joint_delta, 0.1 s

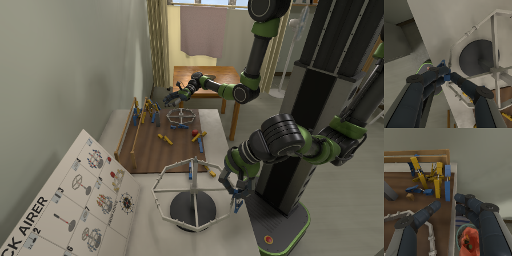R joints 88 -2 89 68 -101 9, 300 -620 49, 79 -43 -44, -47 -88 3, 26, tips 0 -22 145, 12 21 147, -12 21 147. L joints -10 13 111 29 -94 141, 538 89 156, 0 1 -100, 52 -85 -1, 4, tips 0 12 145, 12 -7 145, -12 -11 147. Torso joints 640. Base. Camera 899 302 662, -53 -61 -58, -77 64 3

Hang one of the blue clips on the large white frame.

R478508481497531494497t500500501i500499500m500499500 L497520469509473479496t500493498i500501499m500509497 B500500500
